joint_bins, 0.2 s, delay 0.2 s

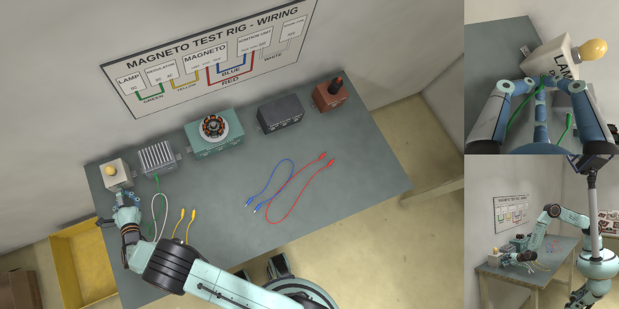R joints -47 54 97 55 -59 36, 544 386 862, 93 1 -36, 19 -86 47, 7, tips 0 -11 145, 10 6 144, -11 3 145. Torso joints 259. Base. Camera 179 115 2003, 29 -13 -95, -38 -93 1

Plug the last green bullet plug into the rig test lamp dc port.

128 128 128 128 128 128 0 128 127 128 129 128 129 127 128 129 128 128 128 128
